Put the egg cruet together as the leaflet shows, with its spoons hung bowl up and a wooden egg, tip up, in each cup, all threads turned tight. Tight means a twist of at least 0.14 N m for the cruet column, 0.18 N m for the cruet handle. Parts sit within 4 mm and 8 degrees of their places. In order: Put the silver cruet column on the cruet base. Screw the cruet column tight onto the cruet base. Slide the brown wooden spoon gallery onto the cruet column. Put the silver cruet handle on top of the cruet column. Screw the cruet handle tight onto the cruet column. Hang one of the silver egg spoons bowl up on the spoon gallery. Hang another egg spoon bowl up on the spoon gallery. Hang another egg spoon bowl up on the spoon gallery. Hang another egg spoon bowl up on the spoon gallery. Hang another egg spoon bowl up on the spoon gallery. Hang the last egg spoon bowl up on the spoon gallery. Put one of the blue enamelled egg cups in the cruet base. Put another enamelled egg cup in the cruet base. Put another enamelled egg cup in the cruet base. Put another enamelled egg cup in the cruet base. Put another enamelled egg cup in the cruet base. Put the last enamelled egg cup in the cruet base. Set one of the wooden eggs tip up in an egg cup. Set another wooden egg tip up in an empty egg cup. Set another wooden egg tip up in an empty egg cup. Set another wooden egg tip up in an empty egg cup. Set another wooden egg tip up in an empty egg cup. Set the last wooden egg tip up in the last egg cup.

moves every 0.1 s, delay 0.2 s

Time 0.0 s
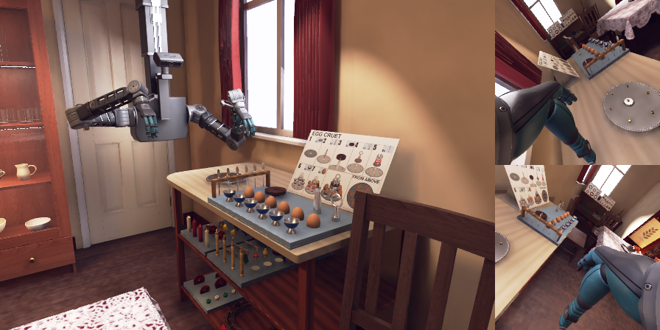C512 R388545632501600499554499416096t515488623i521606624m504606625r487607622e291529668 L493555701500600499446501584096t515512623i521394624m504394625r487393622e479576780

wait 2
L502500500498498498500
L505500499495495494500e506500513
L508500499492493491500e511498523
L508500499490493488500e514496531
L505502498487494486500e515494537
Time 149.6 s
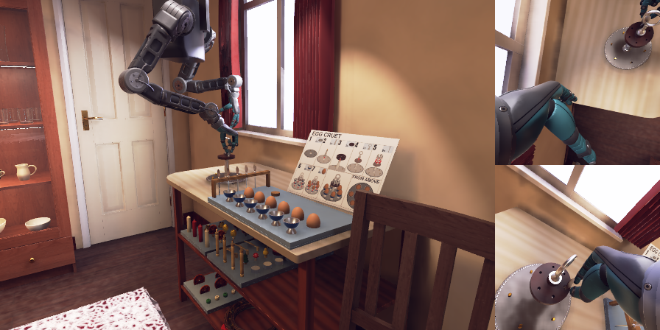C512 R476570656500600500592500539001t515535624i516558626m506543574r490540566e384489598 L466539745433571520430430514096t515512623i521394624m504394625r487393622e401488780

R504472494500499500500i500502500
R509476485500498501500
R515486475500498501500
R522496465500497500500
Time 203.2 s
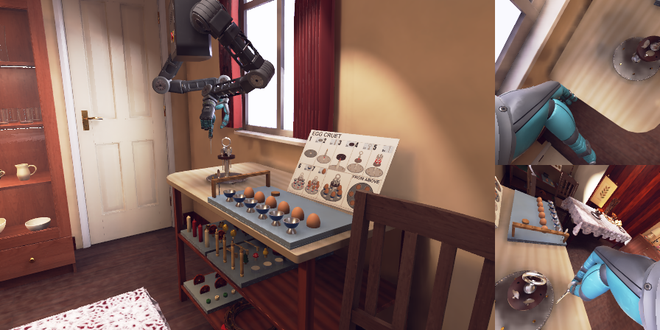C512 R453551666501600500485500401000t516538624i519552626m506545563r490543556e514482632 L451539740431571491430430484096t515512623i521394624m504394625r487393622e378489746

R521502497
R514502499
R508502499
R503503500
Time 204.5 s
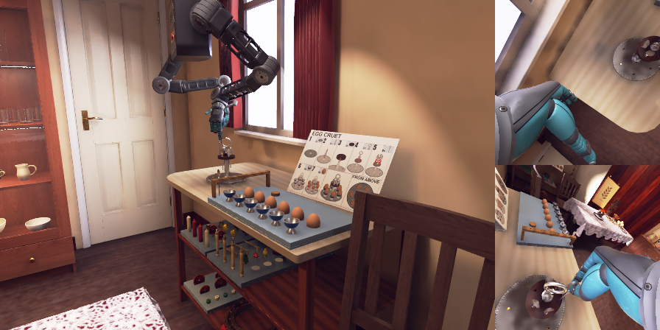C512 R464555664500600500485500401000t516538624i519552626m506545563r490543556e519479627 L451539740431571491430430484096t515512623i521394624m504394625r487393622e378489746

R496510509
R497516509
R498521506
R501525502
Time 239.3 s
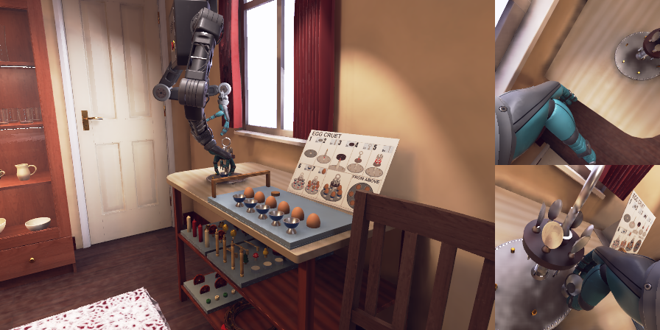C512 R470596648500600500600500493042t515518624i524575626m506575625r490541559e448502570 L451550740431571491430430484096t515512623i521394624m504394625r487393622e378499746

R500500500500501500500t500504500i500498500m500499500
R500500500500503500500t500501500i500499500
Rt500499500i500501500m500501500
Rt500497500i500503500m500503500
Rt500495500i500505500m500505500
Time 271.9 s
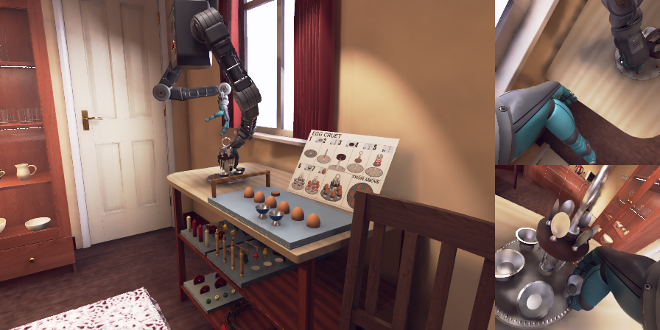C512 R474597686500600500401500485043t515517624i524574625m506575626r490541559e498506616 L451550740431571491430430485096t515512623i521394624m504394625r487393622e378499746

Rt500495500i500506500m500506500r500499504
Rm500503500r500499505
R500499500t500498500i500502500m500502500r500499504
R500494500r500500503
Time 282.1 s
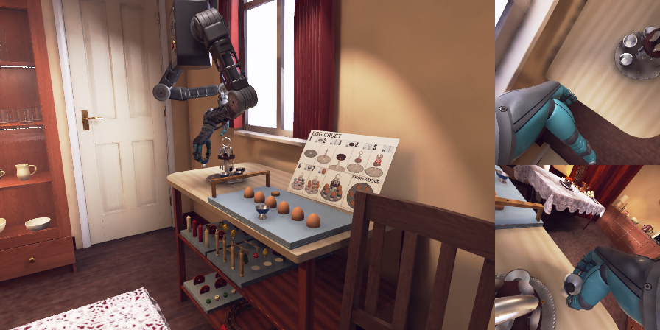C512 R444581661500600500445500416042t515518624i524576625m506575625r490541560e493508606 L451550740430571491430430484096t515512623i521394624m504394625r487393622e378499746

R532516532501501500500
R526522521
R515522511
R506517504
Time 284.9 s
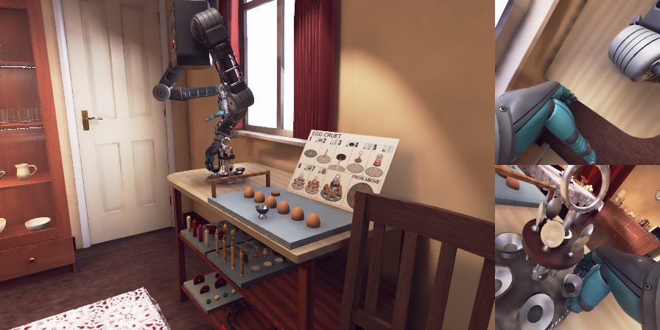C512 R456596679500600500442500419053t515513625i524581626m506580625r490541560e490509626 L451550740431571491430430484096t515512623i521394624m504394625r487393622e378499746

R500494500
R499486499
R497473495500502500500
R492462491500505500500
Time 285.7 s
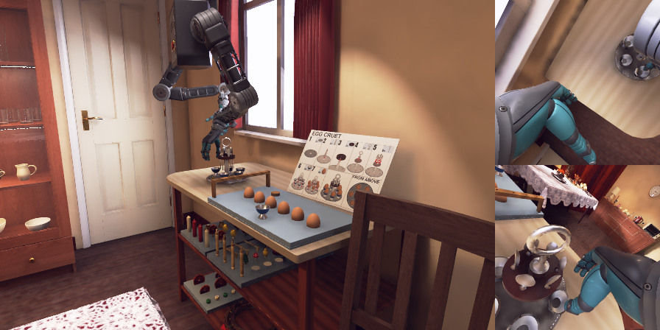C512 R453582675500600501437501422059t515510625i524584626m506584625r490540566e494508618 L451550740431571491430430484096t515512623i521394624m504394625r487393622e378499746

R505480452499508500500
R514492448499508501500
R520501447499508501500
R523505447500508500500
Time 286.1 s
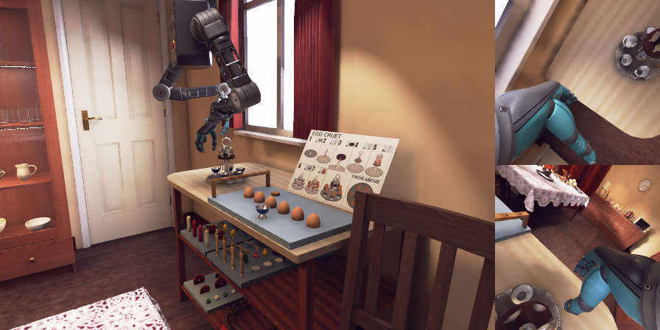C512 R450568655501600500428501431059t515510625i524584626m506584625r490540566e496505598 L451550740431571491430430485096t515512623i521394624m504394625r487393622e378499745

R524507448500508500500
R525507448500508500500
R525507448499508500500
R524506448499508500500
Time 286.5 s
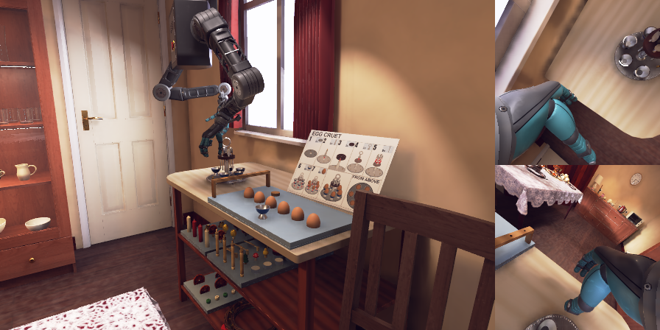C512 R459570633500600500420500440059t515510625i524584626m506584625r490540566e499493574 L451550740431571491430430485096t515512623i521394624m504394625r487393622e378499745

R524507448500508500500
R525507448500508500500
R525507448500508500500
R524506449500508500500
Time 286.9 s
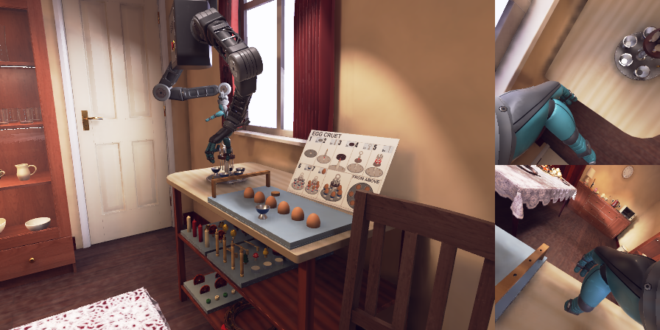C512 R469573611500600500414500449059t515510625i524584626m506584625r490540566e497478556 L451550740431571491430430485096t515512623i521394624m504394625r487393622e378499745

R524506449500508500500
R525507448500508500500
R525507448500508500500
R524506449500508500500
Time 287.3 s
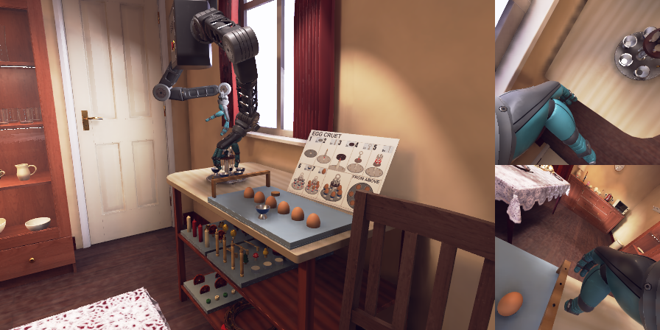C512 R479576589500600500408500460059t515510625i524584626m506584625r490540566e493463545 L451550740431571491430430485096t515512623i521394624m504394625r487393622e378499745

R524506449500508500500
R524507448500508500500
R525507448500508500500
R525506449499508500500
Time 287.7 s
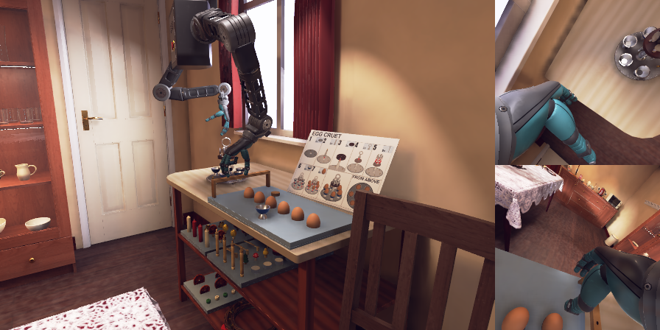C512 R489578568500600500404500471059t515510625i524584626m506584625r490540566e490454541 L451550740431571491430430484096t515512623i521394624m504394625r487393622e378499746

R525506449499508500500
R524507449500507500500
R524507449500507500500
R524507450500508499500
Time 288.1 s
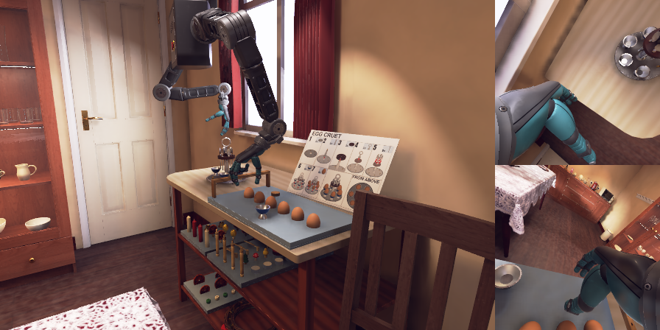C512 R497581548500600500402500481059t515510625i524584626m506584625r490540566e490452540 L451550740431571491430430484096t515512623i521394624m504394625r487393622e378499746

R523509454499508499500
R518512460499506500500
R513514473500504500500
R507512485
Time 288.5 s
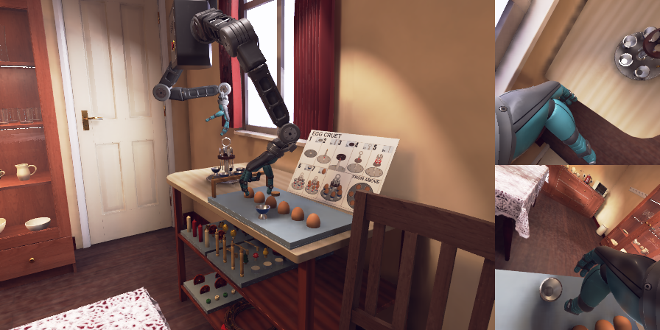C512 R508585525500600500400500494059t515510625i524584626m506584625r490540566e491458543 L451550739431571491430430485096t515512623i521394624m504394625r487393622e378499746

R503507494
hold
hold
hold
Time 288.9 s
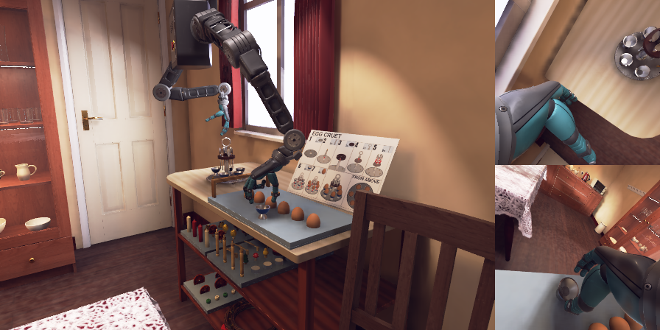C512 R510589520500600501400500496059t515510625i524584626m506584625r490540566e493467547 L451550740431571491430430484096t515512623i521394624m504394625r487393622e378499746

R500503499e504501503
R501506499
R502510499
R501512499t500506500i500494500m500494500
R500512500t500512500i500488500m500488500
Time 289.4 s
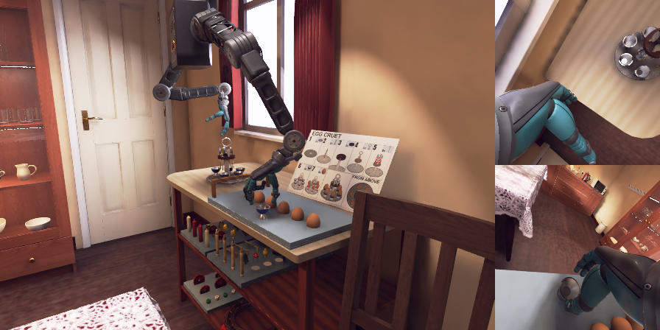C512 R511590519500600500400500496059t515510625i524584626m506584625r490540566e494468548 L451550740431571491430430484096t515512623i521394624m504394625r487393622e378499746

R501508500t500502500i499500500m500499500
Rt500506499i499498499m500498499r500500499
R500501500r500500497
Rt500506499i500496499m500496499
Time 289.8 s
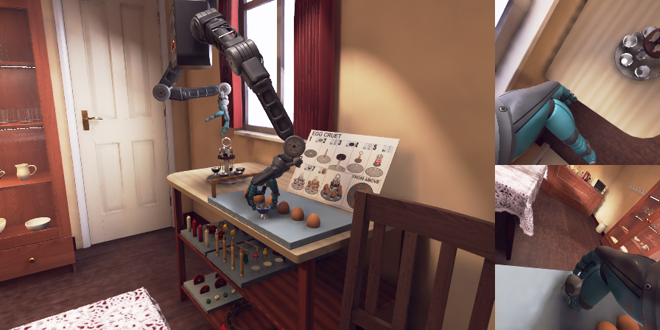C512 R511594519500600500400500496046t515516625i524577626m506577626r490540566e495473552 L451550740431571491430430484096t515512623i521394624m504394625r487393622e378499746

Ri500497500r500500497
Rr500500497
hold
Rt500505500i500497500m500497500r500501498
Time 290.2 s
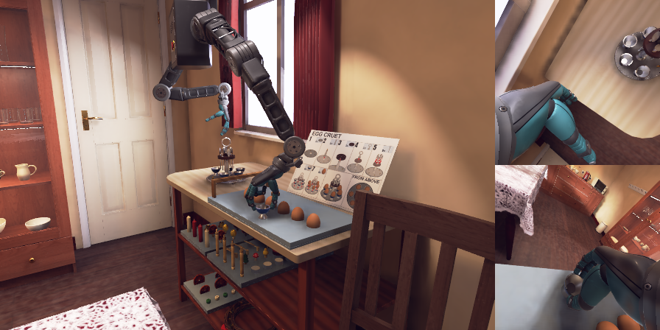C512 R511594519500600500400500496044t515518624i523577625m506577625r490541562e495473552 L451550740431571491430430484096t515512623i521394624m504394625r487393622e378499746

hold
R500499500
R500494501
R499487502
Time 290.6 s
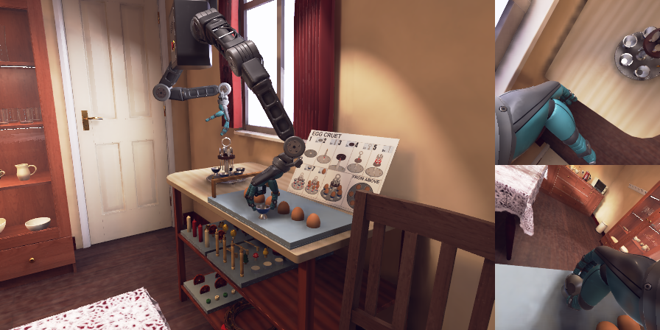C512 R511594519500600500400500496044t515518624i524577625m506576625r490541559e495473552 L451550740431571491430430484096t515512623i521394624m504394625r487393622e378499746

R496478508500496500500
R492473517500491500500
R485476532500487500500
R479483543500485500500
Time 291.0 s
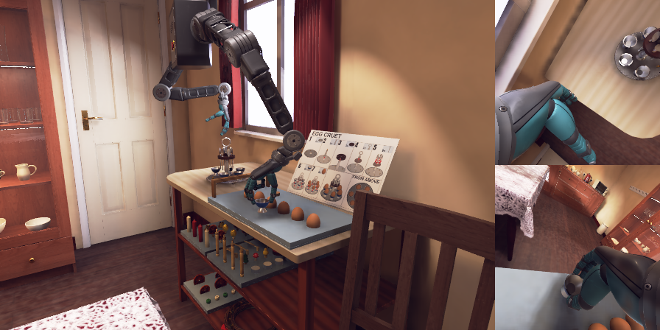C512 R510588521500600500400500492044t515518624i524577625m506576625r490542559e494466547 L451550740431571491430430485096t515512623i521394624m504394625r487393622e378499746

R475488550501483501500
R475489551501483501500
R476488551500483500500
R476488551500483500500
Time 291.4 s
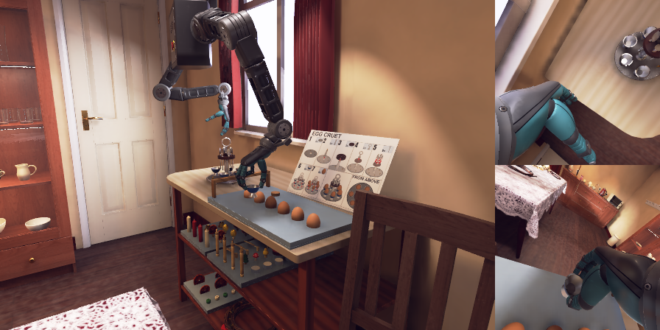C512 R502581539500600500405500470044t515518624i524577625m506576625r490542559e490453541 L451550740431571491430430484096t515512623i521394624m504394625r487393622e378499746

R475489550501483501500
R475489551501483501500
R476489551500483500500
R476490551500483500500
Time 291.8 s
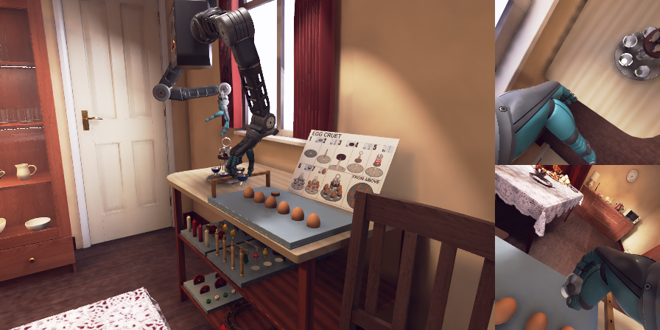C512 R492576560500600500415500447044t515518624i524577625m506576625r490542559e489450540 L451550740431571491430430484096t515512623i521394624m504394625r487393622e378499746

R475493551500483500500
R475496551500483500500
R475500551501483500500e512537522
R475503551501483501500e512542528
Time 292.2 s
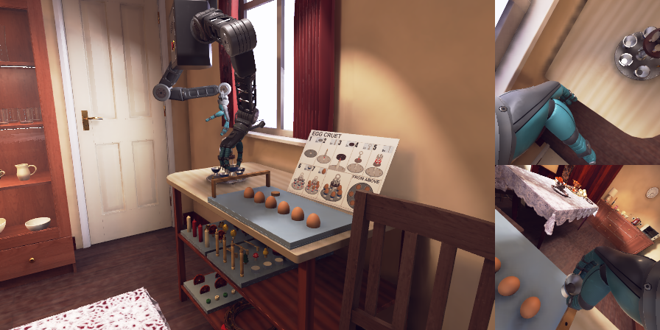C512 R482572582501600499431500428044t515518624i524577625m506576625r490542559e491458543 L451550740431571491430430484096t515512623i521394624m504394625r487393622e378499746

R476506551500482500500
R474509551500483500500
R475510551500483500500t501505499
R476511550500483500500
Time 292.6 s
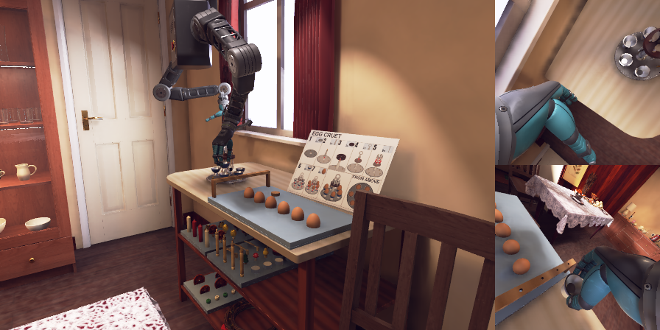C512 R472574603500600500451500413044t515518624i524577625m506576625r490542559e496475553 L451550740431571491430430484096t515512623i521394624m504394625r487393622e378499746

R475511550500483500500e503541555
R475511551500483500500e511534565
R479511552500483500500e516526574
R482511552500483500500e515518580
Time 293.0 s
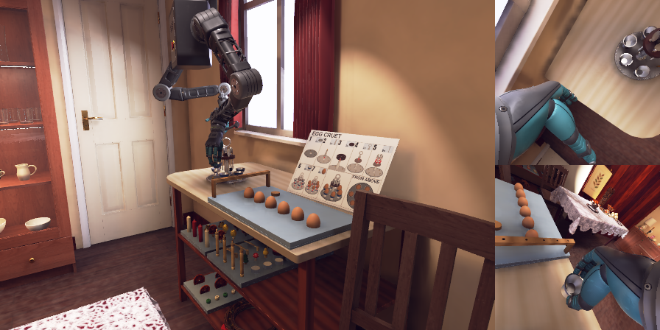C512 R462578625500600500474500403043t516518624i524577625m506576625r490542559e497494573 L451550740430571491430430484096t515512623i521394624m504394625r487393622e378499746

R485511552500482500500e507513577
R489513553500483501500e495511567
R493518547500485501500
R496522537500487501500
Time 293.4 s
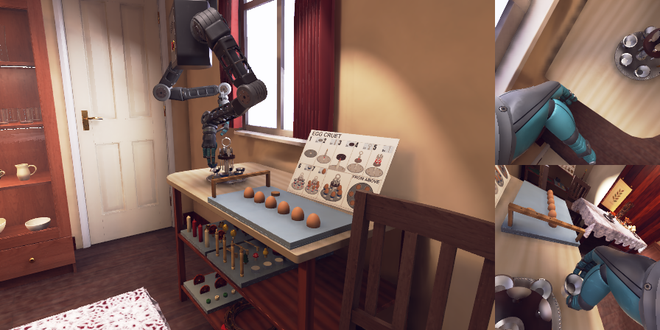C512 R456583644501600500496500400043t516518624i524577625m506576625r490542559e503503605 L451550740430571491430430484096t515512623i521394624m504394625r487393622e378499746

R498520522501491500500
R499515511501495500500
R499508503
R499503501
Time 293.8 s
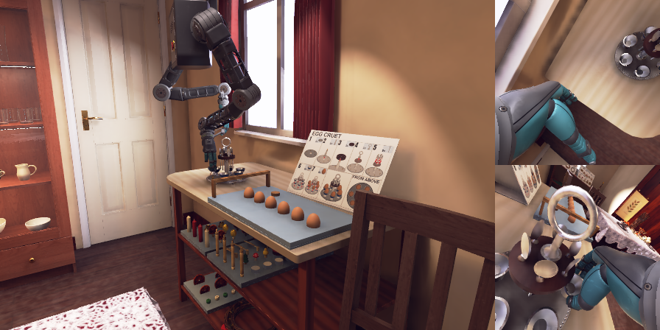C512 R454591660500600500516500401043t516518624i524577625m506576625r490541559e497506623 L451550740431571491430430484096t515512623i521394624m504394625r487393622e378499746

hold
hold
R500502498
R500503497
R500506497
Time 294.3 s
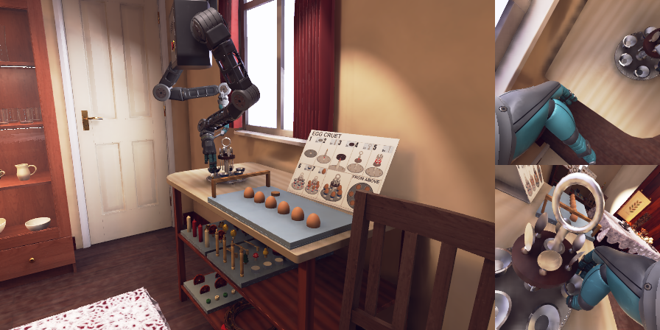C512 R454593661500600500516500401043t516518624i524577625m506576625r490541559e496506625 L451550740431571491430430484096t515512623i521394624m504394625r487393622e378499746

R500507499
R500507500
R500505500
R500503500
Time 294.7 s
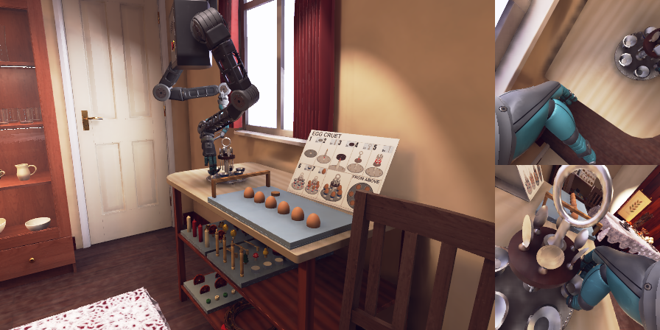C512 R454595660500600500516500401043t516518624i524577625m506576625r490541559e496507624 L451550740431571491430430484096t515512623i521394624m504394625r487393622e378499746

hold
hold
R500500500
Rt500504500i499498500
R500500500500501500500t500501500i500499500m500499500
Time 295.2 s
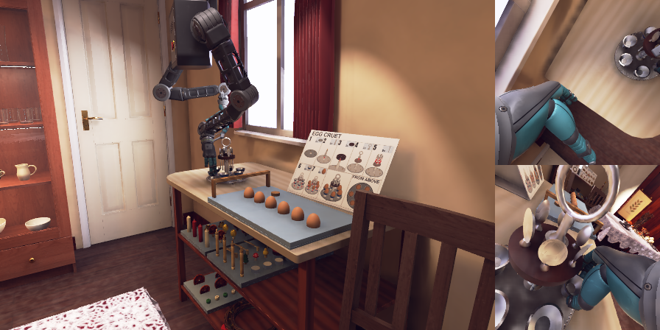C512 R454597660500600500516500401043t516518624i524577625m506576625r490541559e495507625 L451550740431571491430430484096t515512623i521394624m504394625r487393622e378499746

R500500500500503500500t500499500i500501500m500501500
Rt500497500i500503500m500504500
Rt500495500i500506500m500506500
Rt500495500r500499503
Ri500502500r500499505
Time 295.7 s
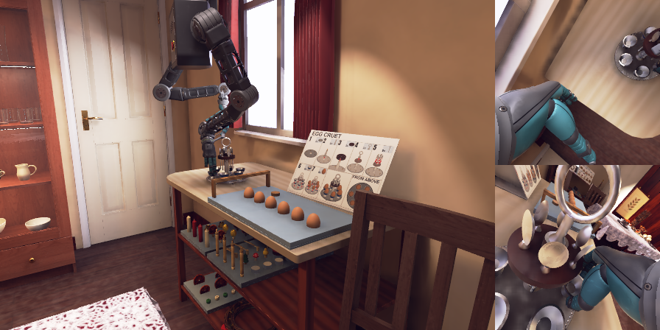C512 R454597660500600500514500401048t516516624i524579625m506579625r490541559e495507624 L451550740431571491430430484096t515512623i521394624m504394625r487393622e378499746

R500499500r500499505
R500494500
R500486500r500500502
R501472500500504500500t499500500
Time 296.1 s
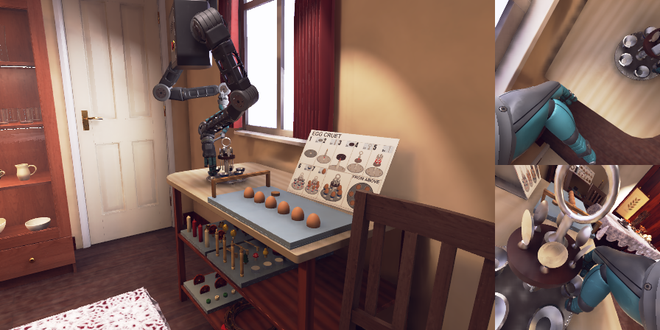C512 R454597660500600500514500401056t516512624i524582625m506582625r490540564e495507624 L451550740431571491430430484096t515512623i521394624m504394625r487393622e378499746

R501460500500508500500
R500451500500512500500
R500446500499514500500
R501443500499515500500e519489492
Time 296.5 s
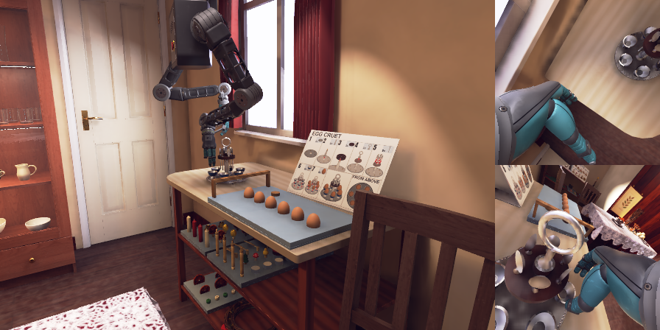C512 R454583660500600500507500400056t515511624i524582625m506582625r490540566e499505621 L451550740431571491430430484096t515512623i521394624m504394625r487393622e378499746

R503443499500515500500e528481502
R508447495500514500500e537472504
R515454489499514500500e541465500
R526469479499514500500e543458486
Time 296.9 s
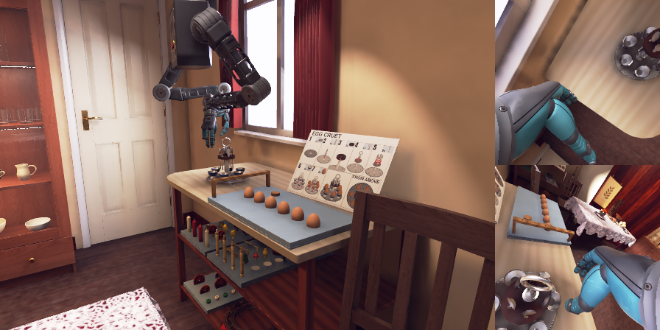C512 R455560659500600501486501401056t515511624i524582625m506582625r490540566e508500617 L451550740431571491430430484096t515512623i521394624m504394625r487393622e378499746

R537484471499514500500e536461464
R542500466499515500500e523468446
R542511465499515501500
R542519466500514500500
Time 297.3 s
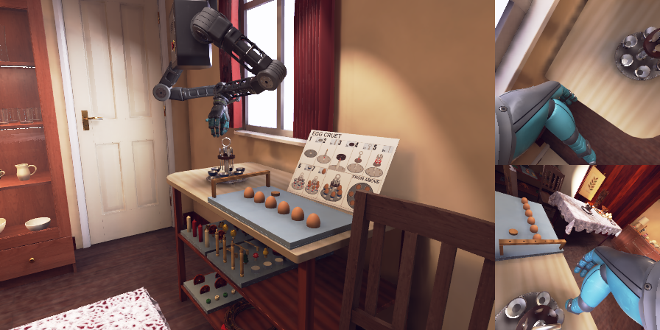C512 R467549650501600500466500406056t515511624i524582625m506582625r490540566e524485611 L451550740431571491430430484096t515512623i521394624m504394625r487393622e378499745

R541521466500514500500
R538522464500515500500e489483448
R535522461499515500500
R527522455499514500500
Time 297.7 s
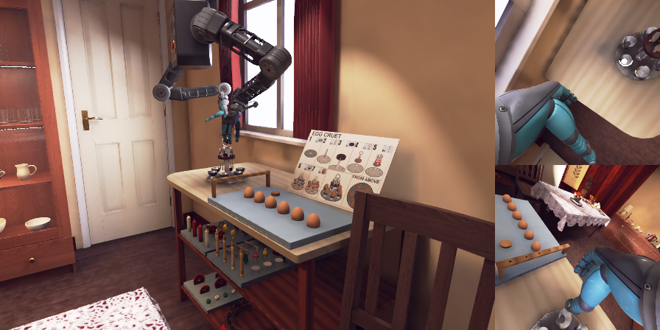C512 R483556635500600500447500415056t515511624i524582625m506582625r490540566e525474587 L451550740431571491430430485096t515512623i521394624m504394625r487393622e378499746

R521522452500514500500
R514522449500515500500
R512521448500515499500
R510521448500514499500
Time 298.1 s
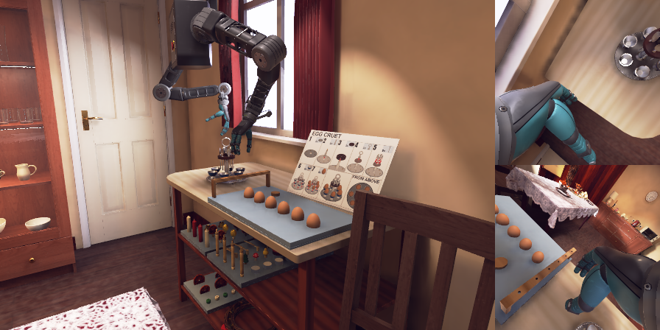C512 R493564619500600500432499426056t515511624i524582625m506582625r490540566e518468568 L451550740431571491430430484096t515512623i521394624m504394625r487393622e378499746

R509522448500514500500
R509522449500514500500
R509523450500514500500
R508528459500513500500
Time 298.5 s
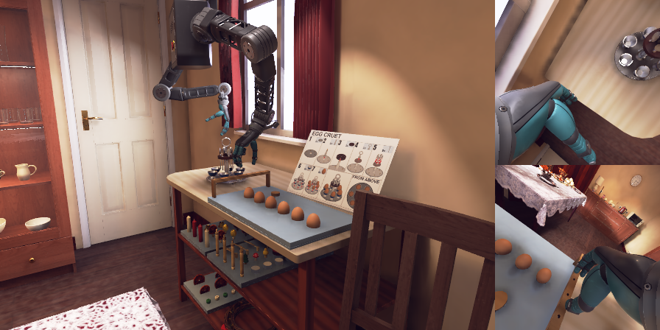C512 R497574597500600500418500442056t515511624i524582625m506582625r490540566e509462555 L451550740431571491430430485096t515512623i521394624m504394625r487393622e378499746

R506531471500512500500
R503527485500508500500
R501518493e505508508
R500509498
